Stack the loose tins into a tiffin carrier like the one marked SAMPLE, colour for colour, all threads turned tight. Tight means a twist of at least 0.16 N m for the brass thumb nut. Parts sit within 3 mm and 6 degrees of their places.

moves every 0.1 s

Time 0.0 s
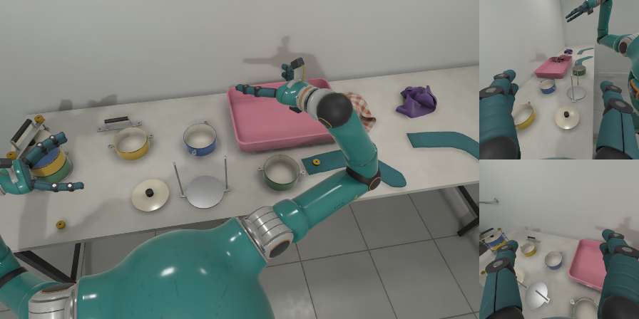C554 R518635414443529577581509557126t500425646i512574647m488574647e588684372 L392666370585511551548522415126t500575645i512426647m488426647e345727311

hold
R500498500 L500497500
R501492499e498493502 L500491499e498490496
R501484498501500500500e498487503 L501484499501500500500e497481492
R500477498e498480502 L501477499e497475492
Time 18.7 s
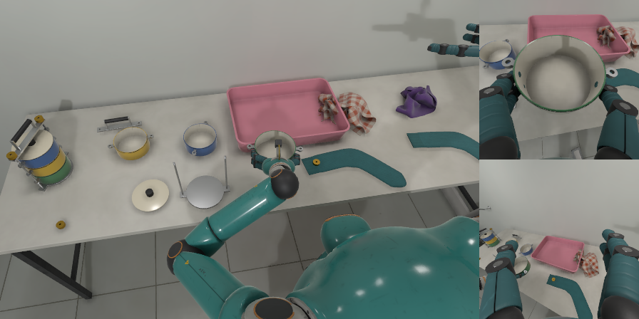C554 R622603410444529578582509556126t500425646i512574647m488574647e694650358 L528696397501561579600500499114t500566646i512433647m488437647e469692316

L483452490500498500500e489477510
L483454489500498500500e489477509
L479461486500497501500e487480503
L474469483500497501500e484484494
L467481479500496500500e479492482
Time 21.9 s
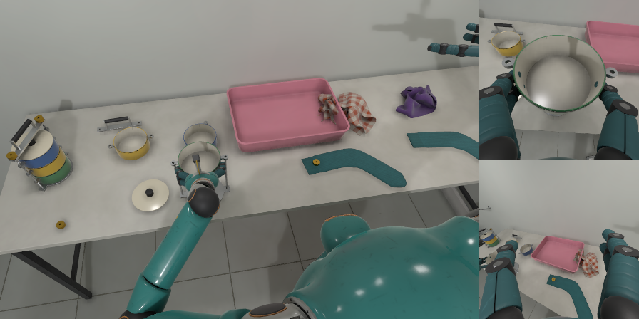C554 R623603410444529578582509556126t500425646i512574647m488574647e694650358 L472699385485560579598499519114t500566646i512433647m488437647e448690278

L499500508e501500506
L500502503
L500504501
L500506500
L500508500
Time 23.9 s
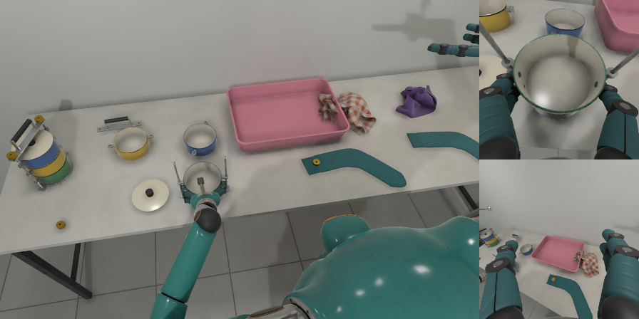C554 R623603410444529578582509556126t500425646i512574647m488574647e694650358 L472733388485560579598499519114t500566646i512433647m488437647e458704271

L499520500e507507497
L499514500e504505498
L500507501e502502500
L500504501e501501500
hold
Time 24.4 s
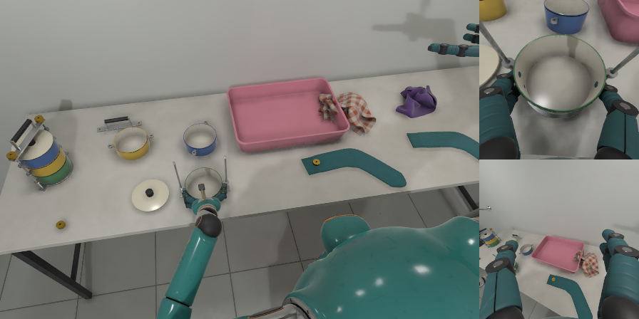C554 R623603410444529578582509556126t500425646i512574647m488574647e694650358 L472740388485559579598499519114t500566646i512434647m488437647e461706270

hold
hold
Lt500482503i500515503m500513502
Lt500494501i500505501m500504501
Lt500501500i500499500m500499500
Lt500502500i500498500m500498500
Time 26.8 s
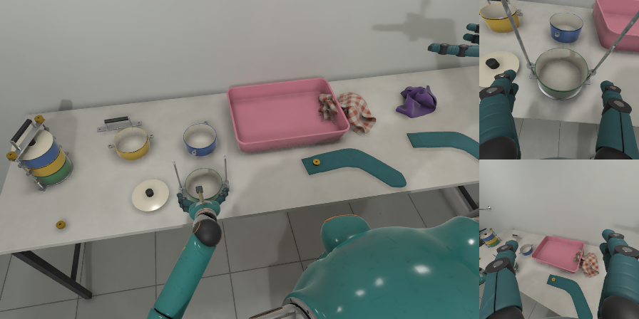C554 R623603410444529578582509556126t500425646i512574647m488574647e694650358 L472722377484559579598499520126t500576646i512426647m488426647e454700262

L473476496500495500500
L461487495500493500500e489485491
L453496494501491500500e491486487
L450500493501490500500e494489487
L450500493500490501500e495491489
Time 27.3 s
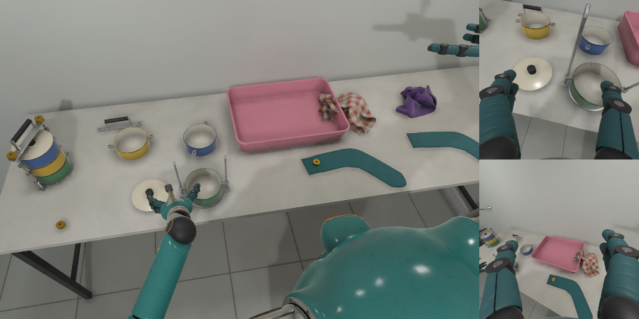C554 R623603410444529578582509556126t500425646i512574647m488574647e694650358 L448718373472559576594499535126t500576646i512426647m488426647e449692257

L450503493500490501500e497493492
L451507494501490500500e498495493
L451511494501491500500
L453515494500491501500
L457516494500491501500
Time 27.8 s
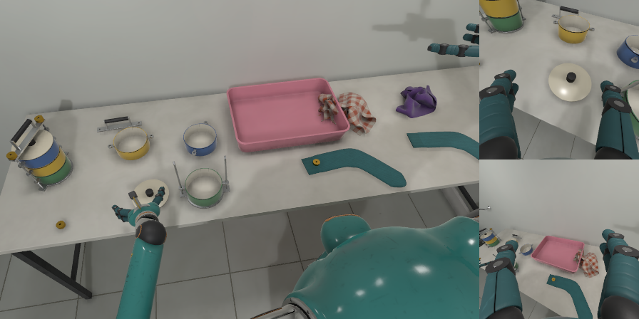C554 R622603410444529578582509556126t500425646i512574647m488574647e694650358 L421723370459558570586500551126t500576646i512426647m488426647e448690255

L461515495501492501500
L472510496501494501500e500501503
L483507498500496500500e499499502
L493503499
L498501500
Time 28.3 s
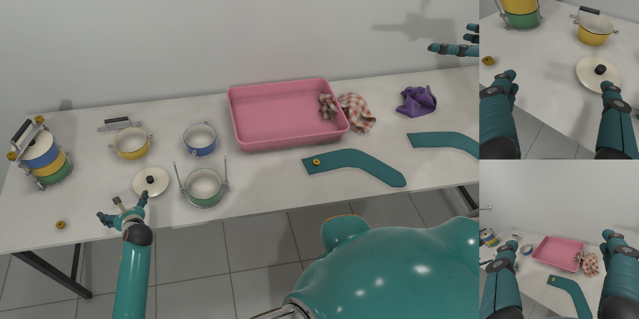C554 R623603410444529578582509556126t500425646i512574647m488574647e694650358 L410727368453558567582500558126t500576646i512426647m488426647e449691256

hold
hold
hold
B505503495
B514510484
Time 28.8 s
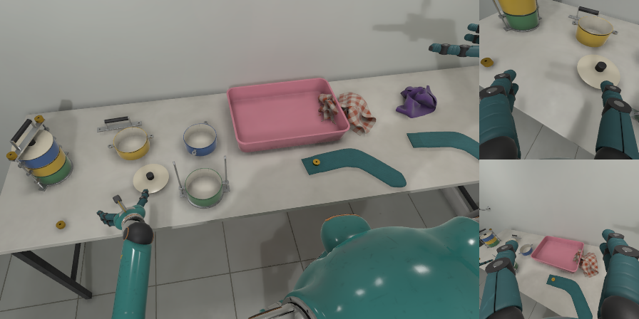C554 R624603410445529578583509555126t500425646i512574647m488574647e694650358 L410727371454557567582500557126t500576646i512426647m488426647e448691257

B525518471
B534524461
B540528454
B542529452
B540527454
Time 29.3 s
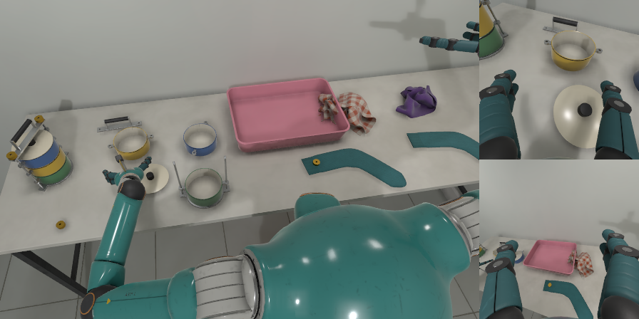C554 R622603414456529585590509543126t500425646i512574647m488574647e685650352 L405728405464558573590500545126t500576646i512426647m488426647e427691288

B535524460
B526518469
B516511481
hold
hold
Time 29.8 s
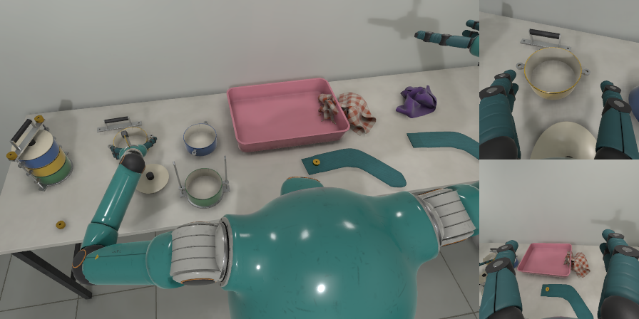C554 R622603418465529589594509534126t500425646i512574647m488574647e679650349 L406728430471558576593500536126t500576646i512426647m488426647e415691312

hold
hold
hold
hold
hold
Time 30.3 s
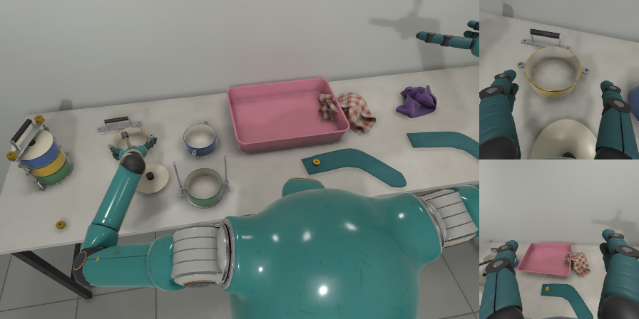C554 R622603417465529589594509534126t500425646i512574647m488574647e679650349 L406728429471558576593500536126t500576646i512426647m488426647e415691311

hold
hold
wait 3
L500501500
L498504502
L495509505
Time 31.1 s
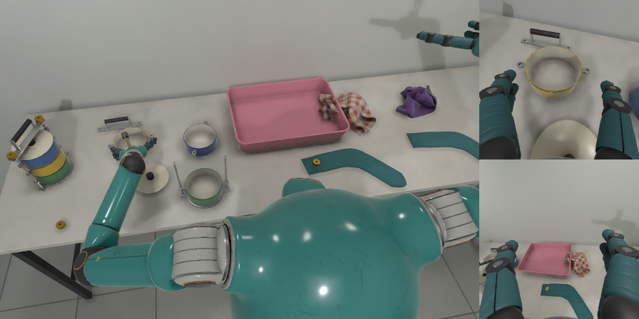C554 R622603417465529589594509534126t500425646i512574647m488574647e679650349 L405729430471558576593500536126t500576646i512426647m488426647e416691311

L491515509
L489520512500499500500
L490521512
L492519511
L494514511
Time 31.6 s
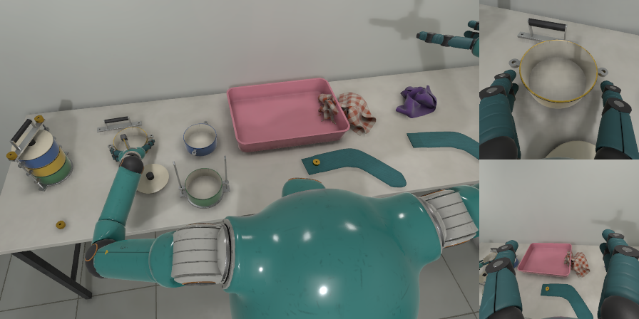C554 R622603417465529589594509534126t500425646i512574647m488574647e679650349 L401738435471558576593500536126t500576646i512426647m488426647e419695317

L496511509
L498507507
L498505504
hold
hold
Lt500495500i500504500m500504500
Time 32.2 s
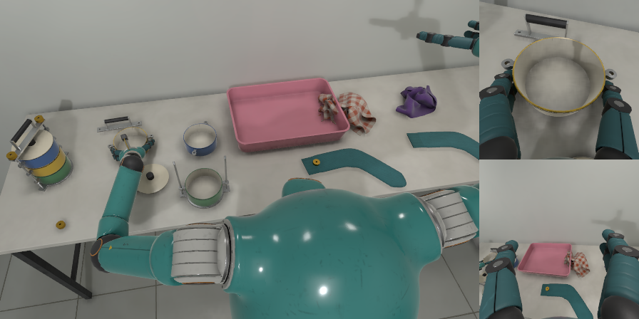C554 R622603417465529589594509534126t500425646i512574647m488574647e679650349 L399742439470558576593500536126t500575646i512426647m488426647e421696321

Li500505500m500505500
hold
Lt500497499i500504499m500504499
Lt500496500i500504500m500504500
Lt500496500i500499500m500504500
Lt500501500m500505500
Lt500496502i500506502m500504501
Lt500486503i500514502m500511502
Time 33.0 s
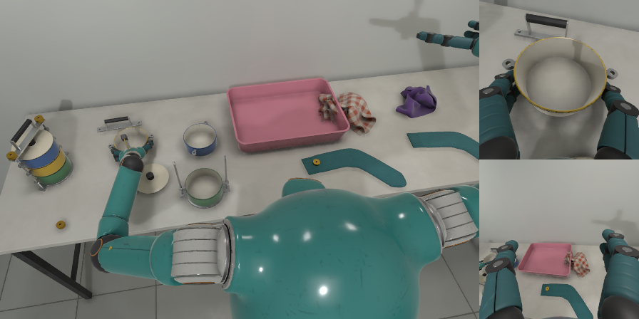C554 R622603417465529589594509534126t500425646i512574647m488574647e679650349 L399742438470558576593500536119t500570645i512432647m488435646e421696321

Lt500475504i500520503m500517503
Lt500474504i500519503m500518503
Lt500474503i500520503m500519503
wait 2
L500497500
L500493500
L500483500e493491499
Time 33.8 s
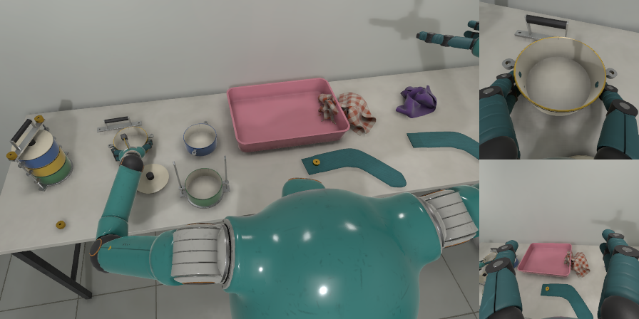C554 R622603417465529589594509534126t500425646i512574647m488574647e679650349 L399741438470558576593500536115t500567646i512434647m488436647e421696321

L500475500e490487498
L501476500e492489499
L501483500e495493499
L500490500e497496500
Le499498500
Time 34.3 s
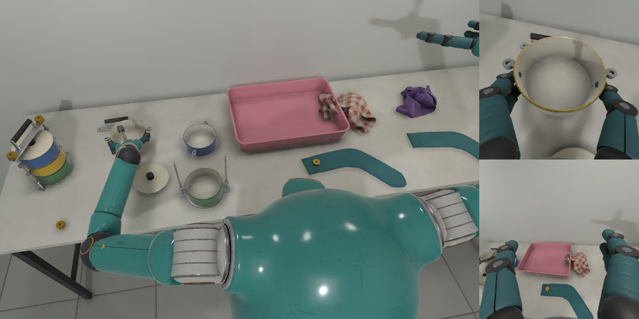C554 R622603417465529589594509534126t500425646i512574647m488574647e679650349 L399731439470558576593500537115t500567646i512434647m488436647e417691320

hold
hold
hold
hold
L500499500 B499498502
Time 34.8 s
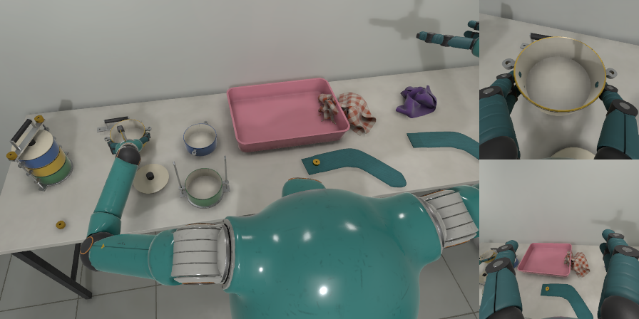C554 R622603417465529589594509534126t500425646i512574647m488574647e679650349 L399731438470558576593500536115t500567646i512434647m488436647e417691320

B497494509
B494489518
B491483527
B489478534
B487473542
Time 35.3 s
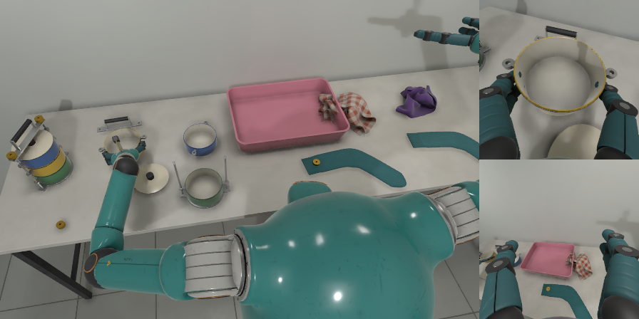C554 R621603420458529586591509541126t500425646i512574647m488574647e683650357 L397731424465558573590500544115t500567646i512434647m488436647e424691308

B485469548
B484466552
B484464554
B484464556
B484464555
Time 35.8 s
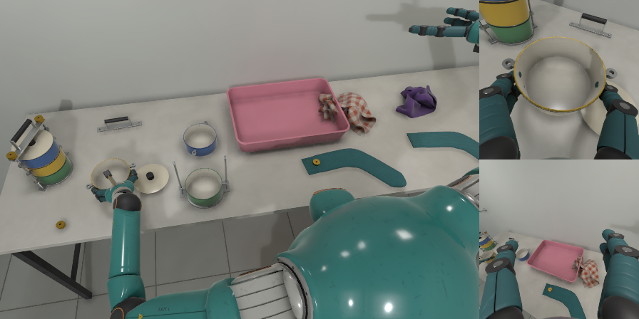C554 R618603427444529577582509556126t500425646i512574647m488574647e690650379 L397731392452558566581500559115t500567646i512434647m488436647e446691279

B484466553
B485468550
Lt500476503i500521503 B486471545
B488475538
B490481530
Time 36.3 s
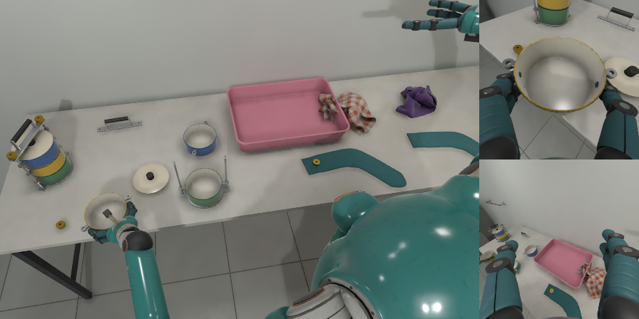C554 R613603435429529564569509572126t500425646i512574647m488574647e693650399 L403730356440558555567500574115t500567646i512434647m488436647e471691258

B493486522
B496492513
hold
hold
hold
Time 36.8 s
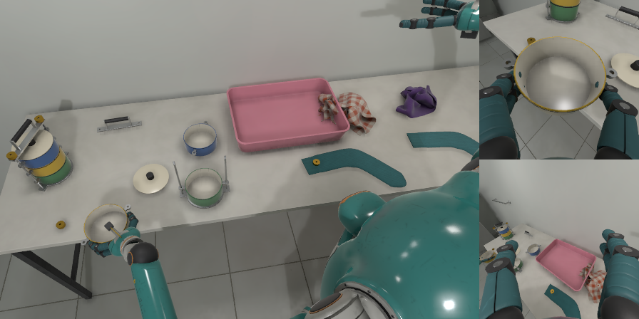C554 R611603437426529561566509575126t500425646i512574647m488574647e693650405 L405731348437558552564500577115t500567646i512434647m488436647e478691253

hold
hold
hold
hold
L505497501500501500500
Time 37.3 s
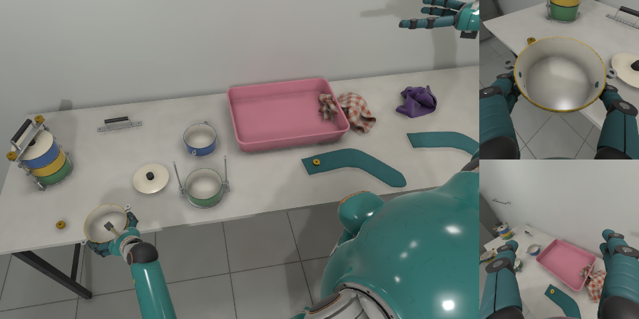C554 R611603437426529561566509575126t500425646i512574647m488574647e693650405 L405731348437558552564500577115t500567646i512434647m488436647e478691253

L513494502500503500500
L523489504500507500500
L532485506500509500500
L539480508500511501500
L543480509500512500500e498487485
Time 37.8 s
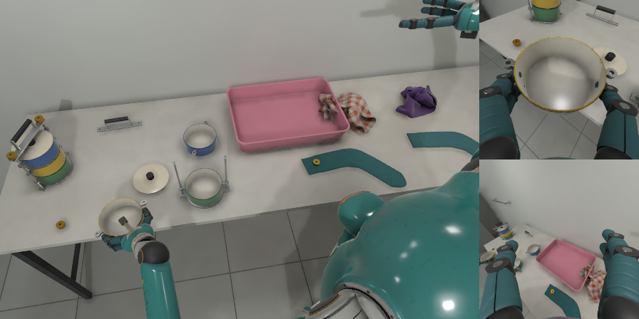C554 R611603437426529561566509575126t500425646i512574647m488574647e693650405 L419724351445558560574500568115t500567646i512434647m488436647e478688247

L544479509500512500500e496485486
L545479509500513500500e496486489
L545480509500513500500e497487491
L543478510500513500500e496486494
L544479509500512500500e495487497
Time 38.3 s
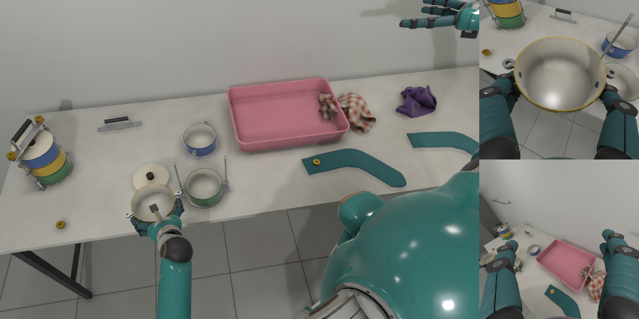C554 R611602436426529561566509575126t500425646i512574647m488574647e693650404 L444712357460558571587500549115t500567646i512434647m488436647e476681241

L545479509500512500500
L544478510500513500500
L542478510500513500500
L540481508500512500500
L536483507500510500500
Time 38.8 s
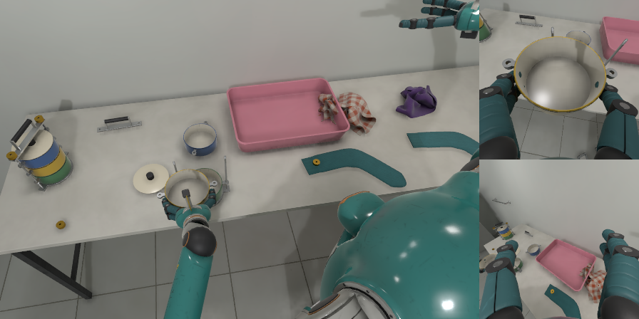C554 R611603437426529561566509575126t500425646i512574647m488574647e693650405 L468701362477558578596500528115t500567646i512434647m488436647e473676242

L525488506500507500500i500522503
L515493504500504500500
L507496502501503500500
L503498500e499495499
hold
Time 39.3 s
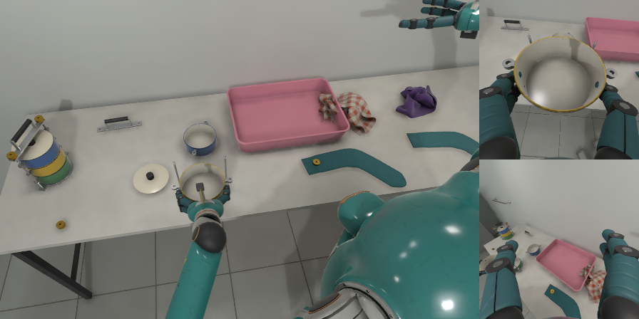C554 R611603437426529561566509575126t500425646i512574647m488574647e693650405 L476697364484558580598500520115t500567646i512434647m488436647e472674244

hold
hold
hold
hold
L499500506
L497501513500500499500
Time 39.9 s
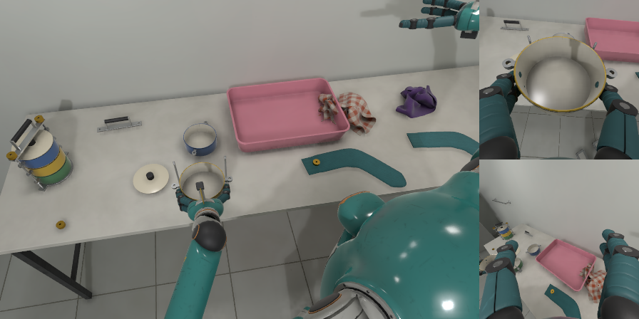C554 R611603437426529561566509575126t500425646i512574647m488574647e693650405 L476697364484557580598500520115t500567646i512434647m488436647e472674245

L495502525500501499500
L493502534501501499500
L492501536501501499500
L493501533
L495501527
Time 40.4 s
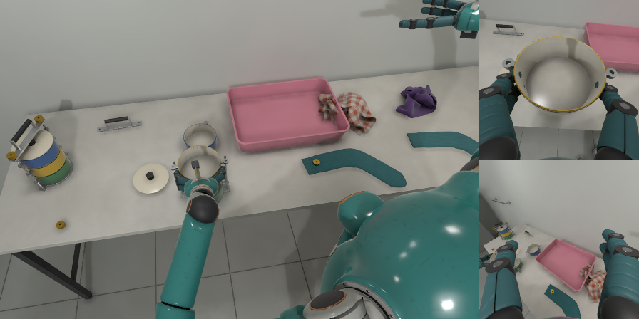C554 R611603437426529561566509575126t500425646i512574647m488574647e693650405 L472699383486558581598498518115t500567646i512434647m488436647e470680262

L497500521
L498499514
L499499508t500477503i500523503
L499501503
L499503501
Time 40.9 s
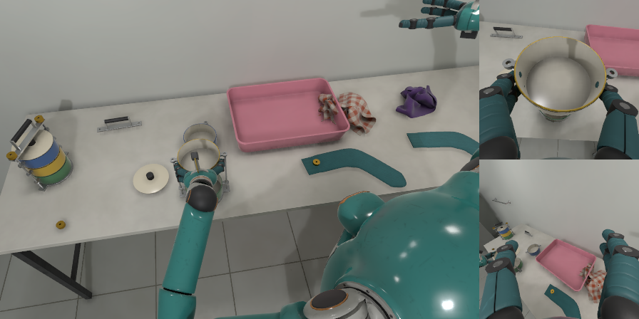C554 R611603437426529561566509575126t500425646i512574647m488574647e693650405 L471700388486558581598498518115t500567646i512435647m488437647e470682269

L500507500
L500508500e501500497
L500507500e501500497
L500505499
L500504499500500499500
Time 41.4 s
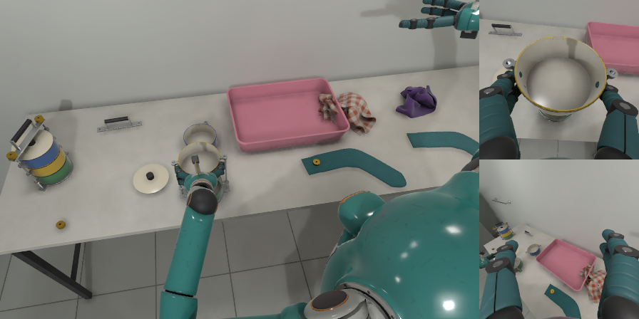C554 R611603437426529561566509575126t500425646i512574647m488574647e693650404 L471703388486557581598498518115t500568646i512435647m488437647e471683268

hold
L500499500
hold
L500500500
L500505500
L500511500
L500520500
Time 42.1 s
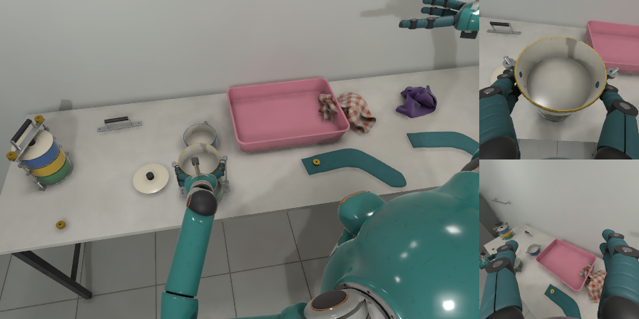C554 R611603437426529561566509575126t500425646i512574647m488574647e693650404 L471706388487558581598497518115t500568646i512435647m488437647e472684268

L500528500
L500533500
L500533500
L499529500
L499523500
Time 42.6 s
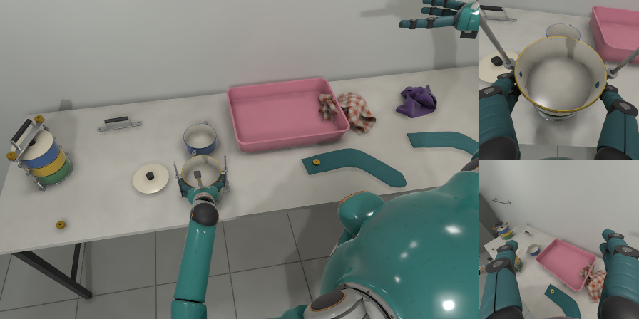C554 R611603437426529561566509575126t500425646i512574647m488574647e693650404 L472721388487558581598497518115t500568646i512435647m488437647e477692267

L499516500e503504499
L500511500
L500506500
L500504500
L499502500
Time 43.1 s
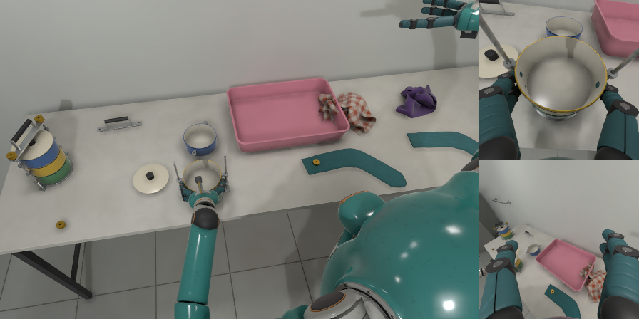C554 R611603437426529561566509575126t500425646i512574647m488574647e693650404 L472728388487557581598498518115t500568646i512435647m488438647e478694267

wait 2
Lt500488502i500511502m500508501
Lt500499500i500499500m500499500
Lt500501500i500498500m500498500
Lt500502500i500497500m500497500
Lt500503500i500496500m500496500
Lt500504501i500494500m500492500
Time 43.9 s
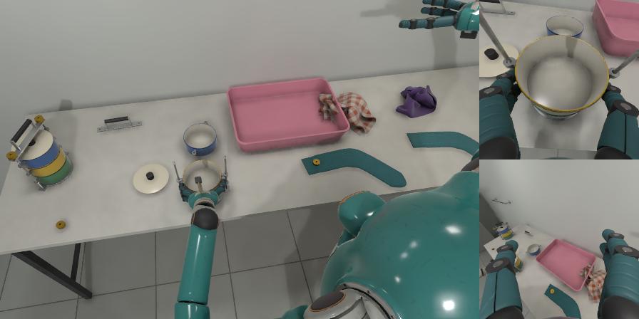C554 R611603437426529561566509575126t500425646i512574647m488574647e693650404 L471728388487558581598497518122t500572645i512432647m488434647e478694266

Lm500493500
Li500497500m500495500
hold
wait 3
L501499499
L501499497
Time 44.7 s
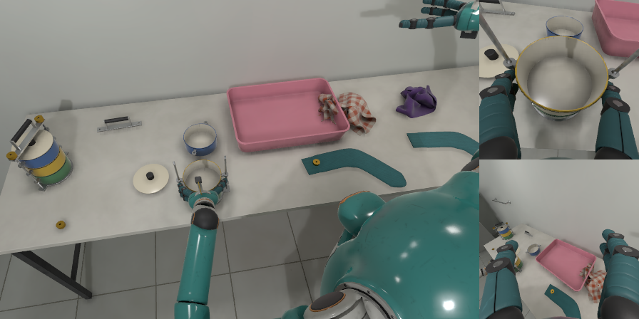C554 R611603437426529561566509575126t500425646i512574647m488574647e693650404 L471728388487557581598497518126t500576646i512427647m488426647e478694266

L501498491
L502496483
L502489478500502500500
L499481477500504500500
L492476483500507501500i500499499
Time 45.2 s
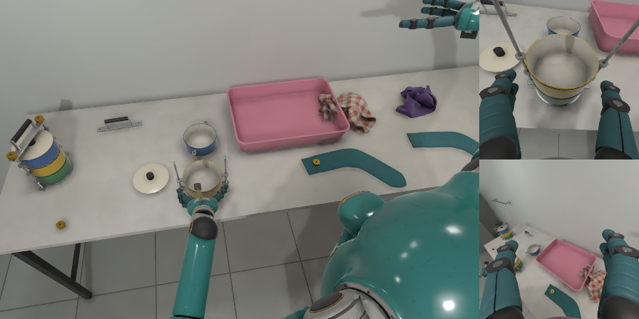C554 R611603437426529561566509575126t500425646i512574647m488574647e693650404 L472724380488557581599498516126t500576646i512427647m488426647e476689257

L483477492499510500500
L474483500499513500500
L468490506500513501500e486471509
L465496508500512501500e494493515
L465499508500514500500e498506522
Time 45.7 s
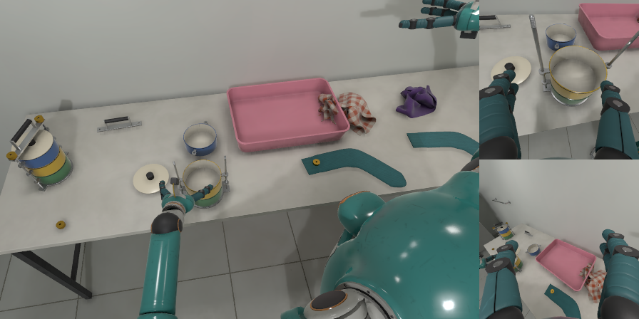C554 R611603437426529561566509575126t500425646i512574647m488574647e693650405 L458716379506558581600499494126t500576646i512426646m488426647e468673259

L465498506500517500500
L472499496500518501500
L482500483500518501500
L491500469500518501500
L498500460500518501500
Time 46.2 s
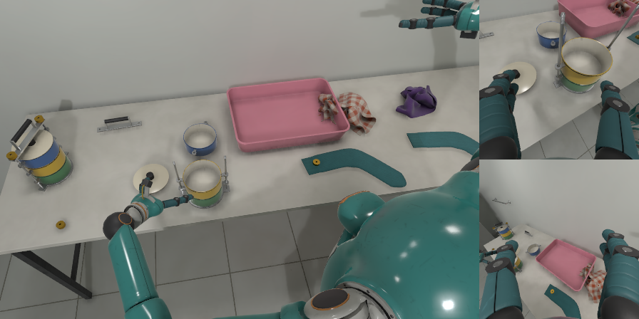C554 R611603437426529561566509575126t500425646i512574647m488574647e693650405 L446715373532558575592498461126t500575646i512426646m488426647e468676267

L500505458500517501500
L500511462500516501500
L498520471500513501500
L496526481500510501500
L496525491499507500500
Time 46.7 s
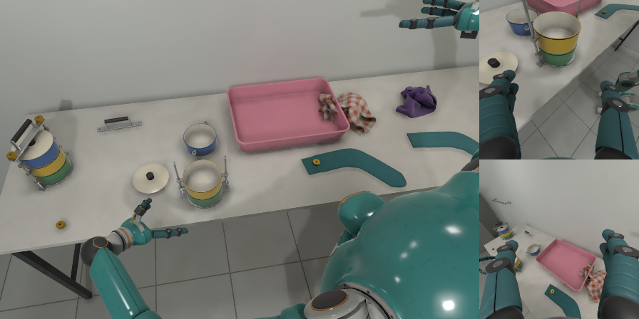C554 R611603437426529561566509575126t500425646i512574647m488574647e693650405 L446721355549558565580500440126t500575646i512426646m488426647e469678266

L497518496499504500500
L499510499
hold
L500501500
hold
hold
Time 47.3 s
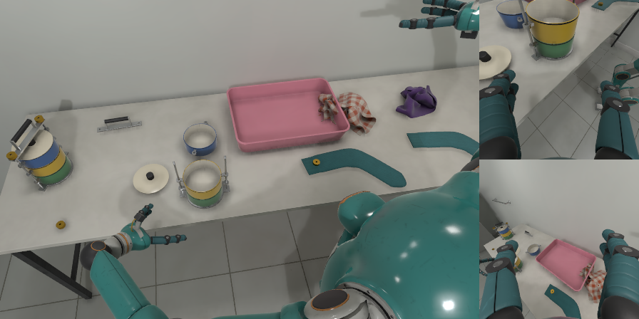C554 R611603437426529561566509575126t500425646i512574647m488574647e693650405 L445728353553558562577500436126t500575646i512426646m488426647e469680269

B500501499
B500504496
B501507492
B501509488
B502512485
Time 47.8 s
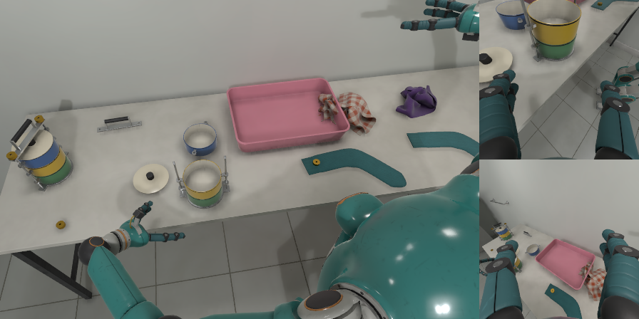C554 R612603434428529563568509573126t500425646i512574647m488574647e693650401 L444728356554558561575500434126t500575646i512426646m488426647e466680271

B502515481
B502518478
B502520475
B503523472
B504525469
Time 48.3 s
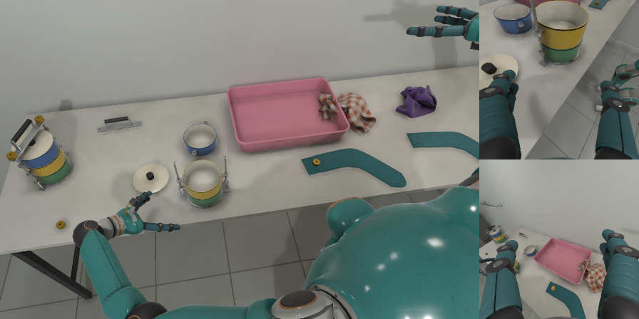C554 R615603427434529570574509566126t500425646i512574647m488574647e693650387 L440728365560558555568500427126t500575646i512426646m488426647e455680277

B504527466
B504529464
B504531461
B505533459
B505534458
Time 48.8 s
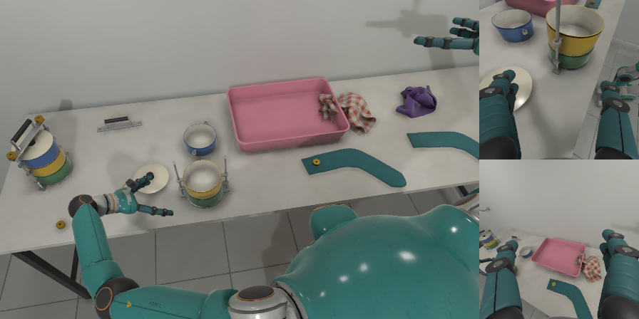C554 R617603416444529578582509556126t500425646i512574647m488574647e689650365 L436728377566558547558500419126t500575646i512426646m488426647e438680290

B505536456
B505537454
B506538453
B506538453
B506538452
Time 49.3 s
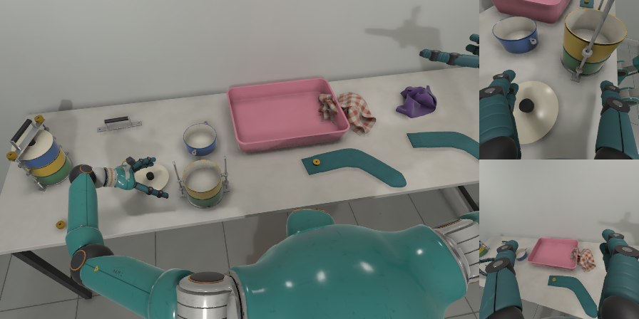C554 R618603400460529587592509539126t500425646i512574647m488574647e679650338 L432728397574558533541500409126t500575646i512426646m488426647e419680308

B506538451
B506539451
B506540451
B506539452
B505537453
